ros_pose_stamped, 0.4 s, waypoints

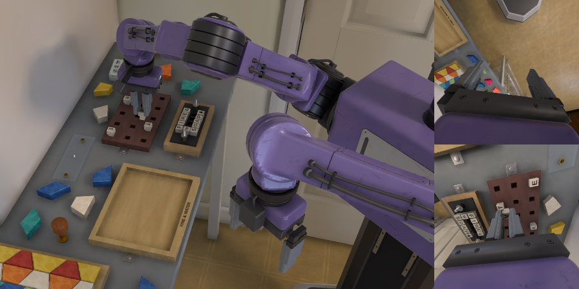R 249 -613 82, 0 0 -100, 57 -82 0, 15. L 419 -68 279, 0 0 -100, 0 100 0, 94. Camera 821 213 973, -50 -49 -71, -73 68 5
right_pose: {position: {x: 0.2486, y: -0.6131, z: 0.0816}, orientation: {x: 0.954, y: 0.300, z: 0.000, w: 0.002}}
right_gripper: {position: 0.0155}
left_pose: {position: {x: 0.4191, y: -0.0680, z: 0.2790}, orientation: {x: 0.001, y: -1.000, z: 0.000, w: 0.000}}
left_gripper: {position: 0.0940}

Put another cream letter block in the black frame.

right_pose: {position: {x: 0.1757, y: -0.5396, z: 0.0818}, orientation: {x: 0.954, y: 0.300, z: 0.000, w: 0.000}}
right_gripper: {position: 0.0005}
left_pose: {position: {x: 0.4187, y: -0.0677, z: 0.2794}, orientation: {x: 0.001, y: -1.000, z: 0.000, w: 0.000}}
